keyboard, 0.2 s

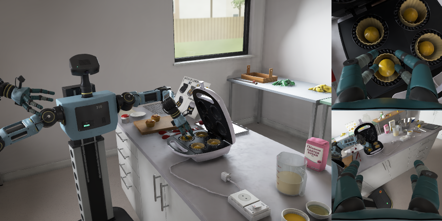R -545 294 1116, 91 41 7, -2 22 -98, 112, tips 19 -66 131, 19 66 131, -19 66 131, -19 -66 131. L 109 606 1435, 50 86 0, 0 0 -100, 34, tips 19 25 131, 19 -25 131, -19 -26 132, -19 26 131. Base. Camera 700, -1 30 95, 100 5 0

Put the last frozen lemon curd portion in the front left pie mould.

L> z5 thumb 0 5 1 index 0 -6 0 middle 0 -4 0 ring 0 4 0
